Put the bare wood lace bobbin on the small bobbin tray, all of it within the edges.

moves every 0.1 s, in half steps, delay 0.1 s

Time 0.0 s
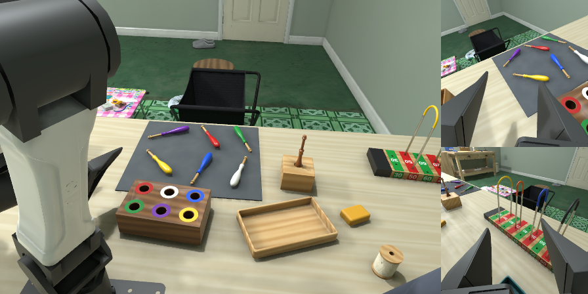C535 R633575356439514578574475562075 L453577365546527585576538447075

hold
L506496502500504500500
L515492504498508501500
L531484506496518501500
L549478511494530500500
L561478512492538498500
L567482511491542496500
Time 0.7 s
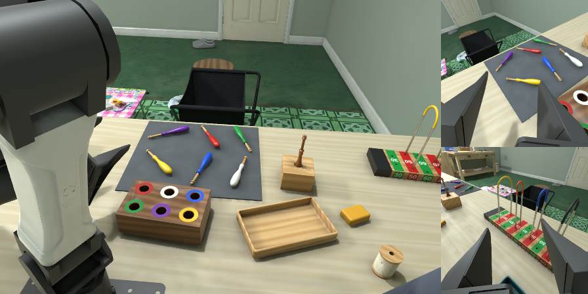C535 R633575356439514578574475562075 L458575366555528579570536439075

L568488509490544497500
L568490509490544499500
L567490511492544500500
L569490512491544502500
L571492512491546502500
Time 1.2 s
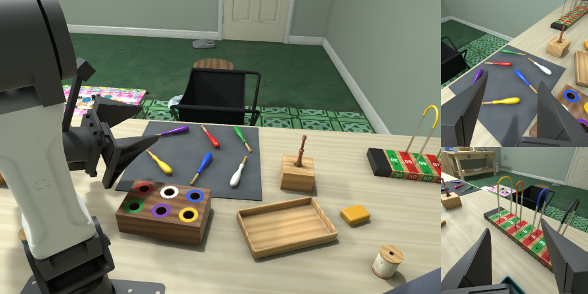C535 R633575356439514578574475562075 L472572369576530557550529418075

L572494511491546504500
L574496511491544504500
L578496510491544504500
L582496511491544504500
L589498515491546504500
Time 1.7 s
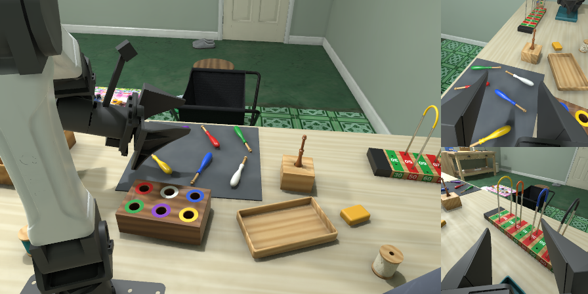C535 R633575356439514578574475562075 L489570372591534526518523404075

L593500516490544506500
L595506515490544508500
L598510513487542509500
L602514514485542511500
L598516511485540511500
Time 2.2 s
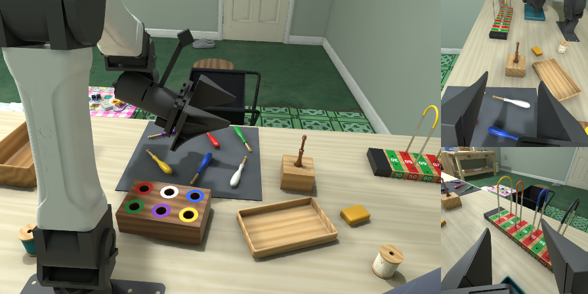C535 R633575356439514578574475562075 L512569376592537488481514403075

L594520506486534513500
L577524499486528513500
L558526492488522513500
L540524488491514510500
L531516483495508503500
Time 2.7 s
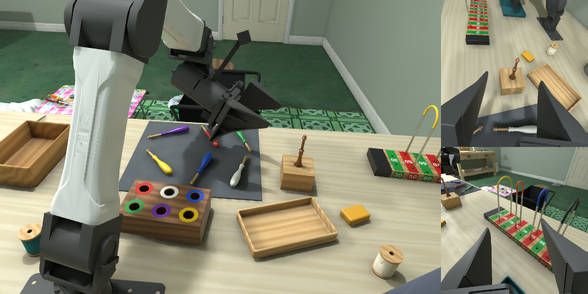C535 R633575356439514578574475562075 L531572378583541462457502410075

L527512482
L527516482
L523516481
L521510485
L513502489
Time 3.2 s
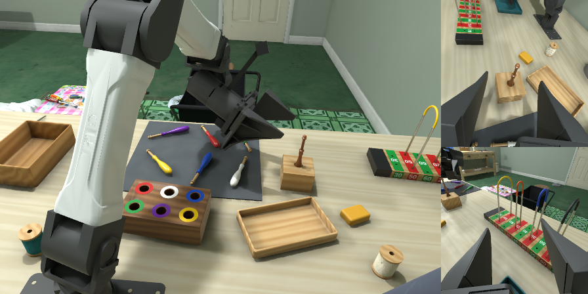C535 R633575356439514578574475562075 L537576375581542458454499411075

L508494492
hold
hold
L503488495503500497490
L508494492
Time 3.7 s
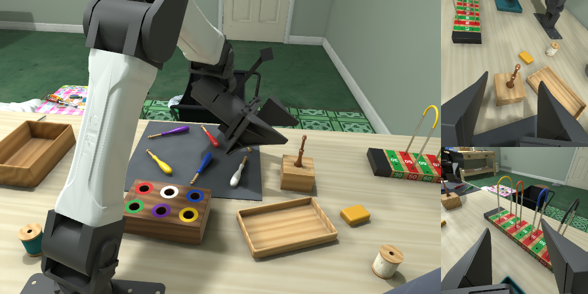C535 R633575356439514578574475562075 L539578374580542458454499411075

L515500489501500496485
L520506487
L521504483503502495490
L522504481
L521502483504502493490
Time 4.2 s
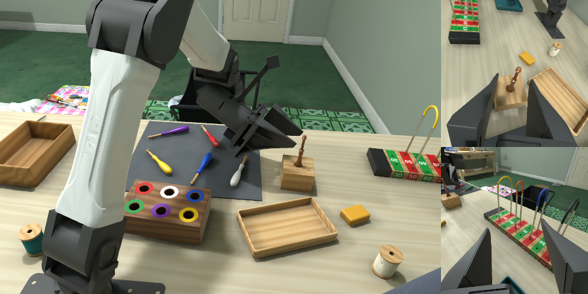C535 R633575356439514578574475562075 L542581372581542458454500411046

L518500486
L511496490503500495500
L506492493
hold
L503488495
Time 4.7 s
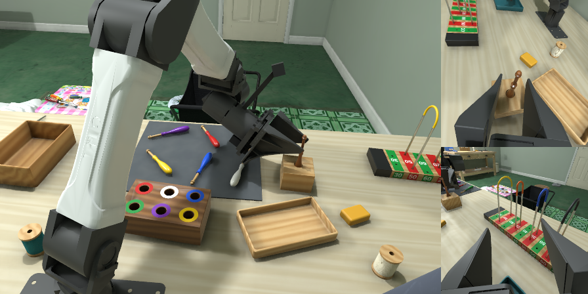C535 R633575356439514578574475562075 L545583370581542459454502411036

L503488495501502496464
hold
hold
hold
hold
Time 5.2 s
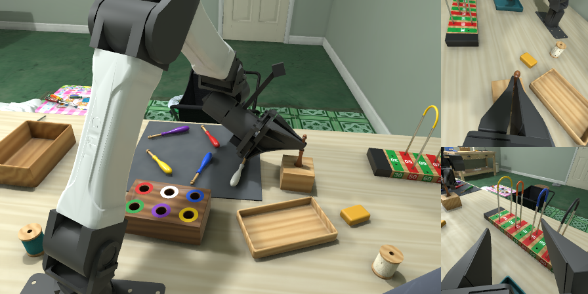C535 R633575356439514578574475562075 L545583370581541459454503411004

hold
L505474497501500498500
L506458500
L506440500
L504428501503502497500
L501430496513506497500
L498438493524510496500
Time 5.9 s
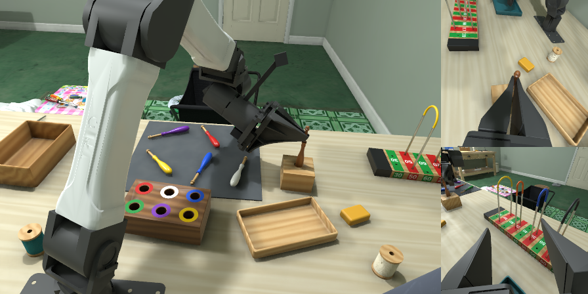C535 R633575356439514578574475562075 L545578370581541459454501411004

L496454491536512497500
L497468489542516497500
L494478484544518497500
L492482481544520497500
L487488478544520497500
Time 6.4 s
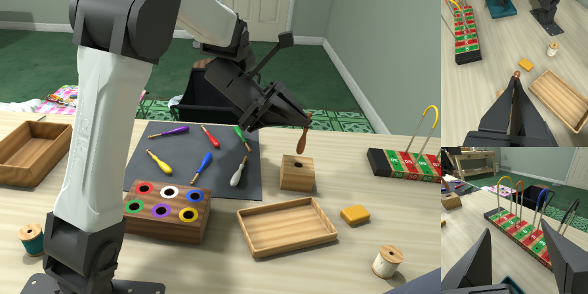C535 R633575356439514578574475562075 L544570368578549461447519417004

L486490476542522499500
L483494471539522500500
L482498466539524500500
L482502464539526500500
L481504464539526500500
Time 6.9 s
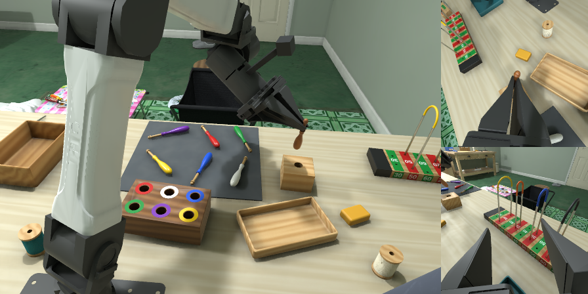C535 R633575356439514578574475562075 L541569364573559466435543437004

L482506466539526500500
L481508468539528500500
L483510469540528498500
L482512466537530499500
L482512466537530499500
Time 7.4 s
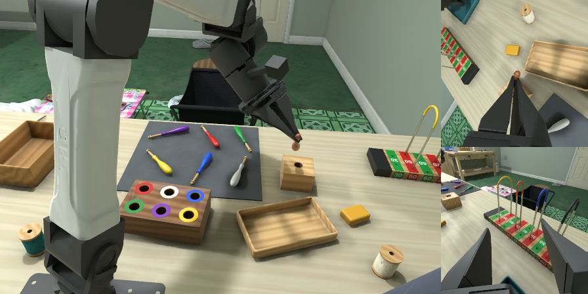C535 R633575356439514578574475562075 L537571356566570471425558470004

L482512466537530499500
L480512466535530499500
L481512468535532499500
L482514473535532501500
L482516473533534500500
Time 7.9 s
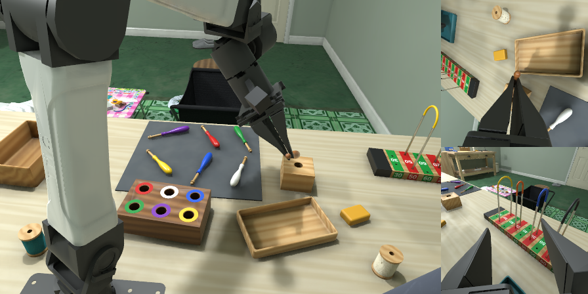C535 R633575356439514578574475562075 L533574349559577476421562505004

L482518473533534500500
L484520473533534498500
L484520473533534498500
L484520473531534500500
L486520476531536500500
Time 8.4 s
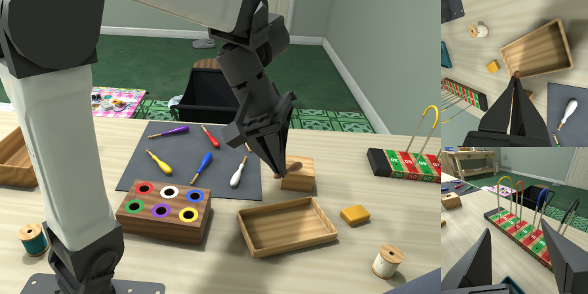C535 R633575356439514578574475562075 L530578343553582480426557536004

L487522478531536500500
L490522483530536497500
L491524485530536497500
L491524487529536499500
L492524490531536500500
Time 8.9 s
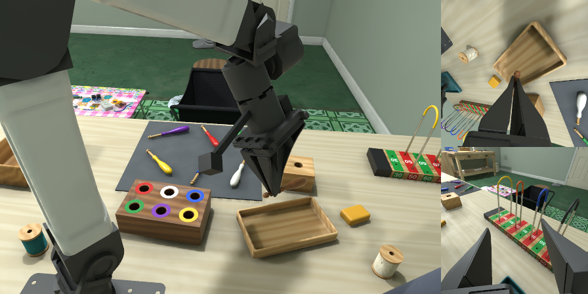C535 R633575356439514578574475562075 L527584338548587485442544569004

L494524492529536499500
L495528495527534499500
L495536495518526501500
L495544495512514503500
L497538497506506502500
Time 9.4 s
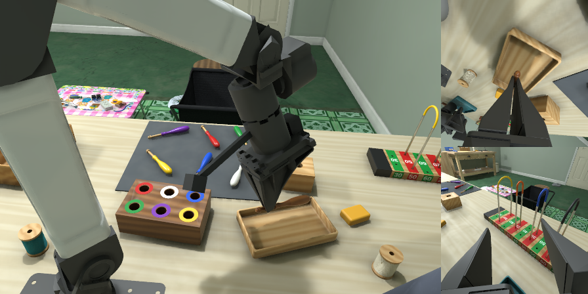C535 R633575356439514578574475562075 L525591336543590491463527589004

L498530499
hold
L499514498
hold
hold
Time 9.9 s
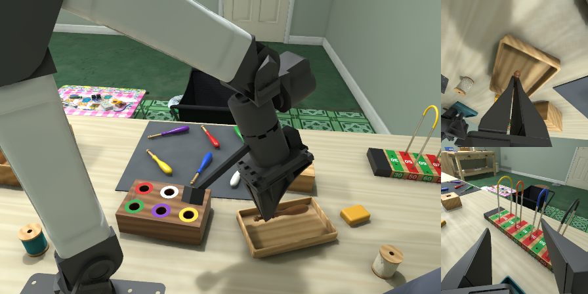C535 R633575356439514578574475562075 L525595336544590492465525590004

L501520498498502501500
L503530495498502499500
L505536495499504496500
L507536498500502494500
L507532498
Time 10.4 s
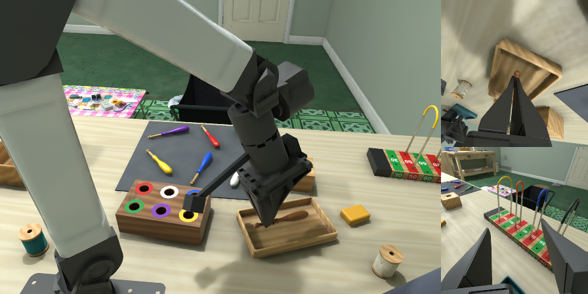C535 R633575356439514578574475562075 L526599336545589492466526590004

L503528497
L501522498
L499516496498502499500
hold
L497512495
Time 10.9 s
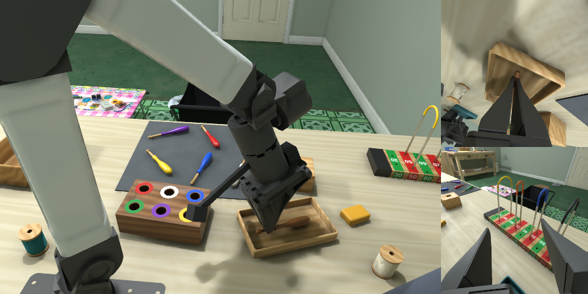C535 R633575356439514578574475562075 L527603336547588492467526591004

L495512495
hold
L495510495
L499502496500500500500
L501492498501500498515
L500490500
L500486500
L501476504
L502464507503500497500
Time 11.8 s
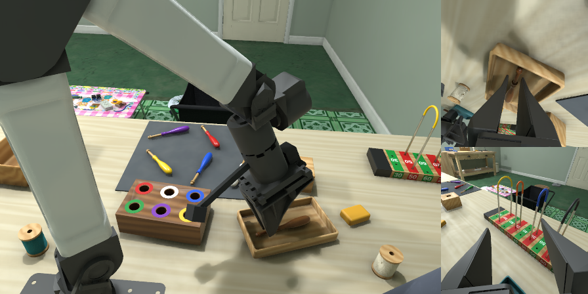C535 R633575356439514578574475562075 L527602336547588492466526590019

L501446511510496494500
L496432509517492492540
L485426502523488492540
L475430493525486490540
L469434484528484489524
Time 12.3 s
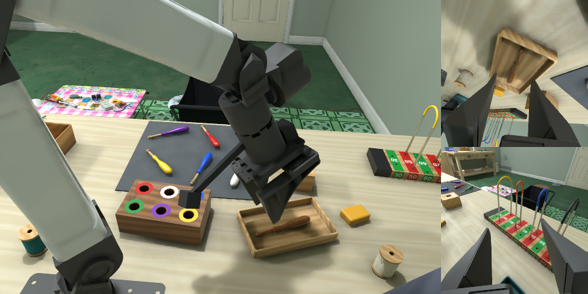C535 R633575356439514578574475562075 L525590337550587503462518591062

L464446480525484490500
L466462481520488495500
L472480487513492497500
L482494489
L489500493502498501500
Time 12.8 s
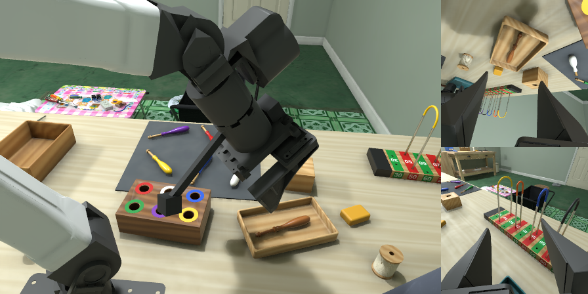C535 R633575356439514578574475562075 L520579334555580523455505589075

hold
hold
hold
hold
hold
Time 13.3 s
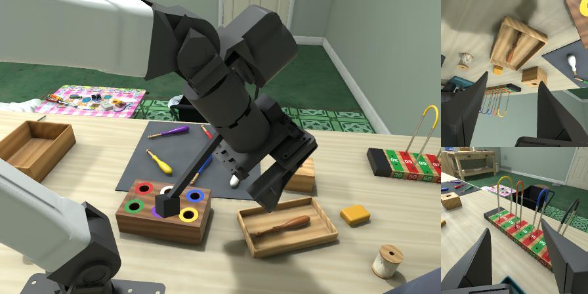C535 R633575356439514578574475562075 L519579334555580524455505589075

hold
hold
hold
hold
hold
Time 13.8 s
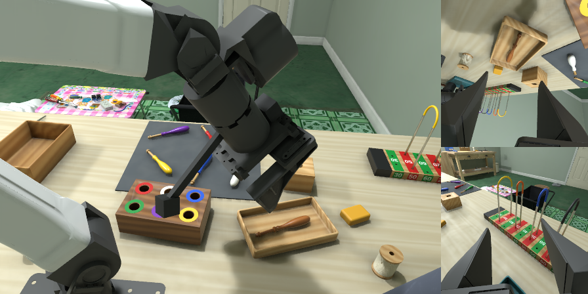C535 R633575356439514578574475562075 L519579334555580524455505589075

done
